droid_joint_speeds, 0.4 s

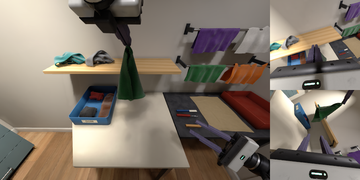R joints -31 23 33 115 121 -65 37, 377 -278 185, 67 74 0, 37 -34 87, 45. L joints 127 26 -81 108 -103 86 72, 507 27 519, 80 -17 -58, -21 -98 0, 3. Torso joints 394. Base. Head 0 38. Camera 156 0 576, 79 0 -61, 0 -100 0

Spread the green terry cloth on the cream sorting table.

[0.14, 0.14, -0.22, -0.03, 0.06, 0.02, 0.36, 0.80, 0.00, 0.00, 0.00, 0.00, 0.00, 0.00, 0.00, 0.99, 0.000, 0.000, 0.000, 0.000, 0.00, 0.00]
